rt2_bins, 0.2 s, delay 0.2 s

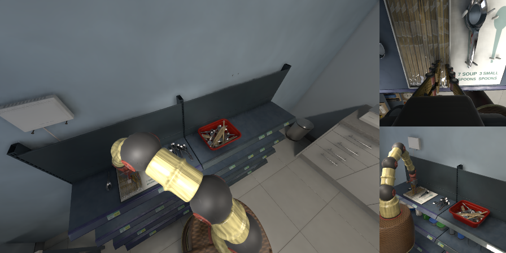R 435 483 45, -1 0 -100, 28 -96 0, 12. Base. Camera 55 184 956, 65 -14 -75, -20 -98 1

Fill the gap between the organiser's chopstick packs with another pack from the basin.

0 128 128 127 128 128 128 203 128 128 128
